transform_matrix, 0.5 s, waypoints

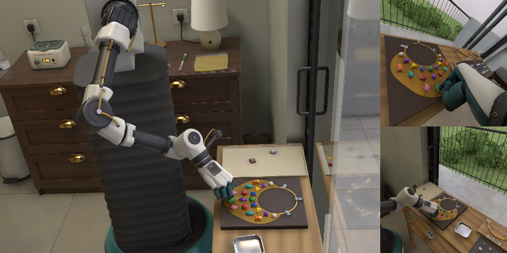R 283 -541 40, 17 -5 -98, 55 -82 14, 0, tips 21 44 80, 18 45 124, 6 43 74, -10 40 67, -22 39 60. Base. Camera 147 -1714 1086, 3 84 -54, 99 -10 -10
matrix: 0.817 0.551 0.170 0.283 0.566 -0.823 -0.052 -0.541 0.111 0.138 -0.984 0.040; gripper: 0.000; thumb: 0.021 0.044 0.080; index: 0.018 0.045 0.124; middle: 0.006 0.043 0.074; ring: -0.010 0.040 0.067; little: -0.022 0.039 0.060
base: 0.000 0.000 0.000

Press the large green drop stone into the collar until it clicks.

matrix: 0.817 0.551 0.170 0.284 0.566 -0.823 -0.049 -0.540 0.113 0.136 -0.984 0.048; thumb: 0.021 0.044 0.081; index: 0.017 0.050 0.126; ring: -0.010 0.040 0.066
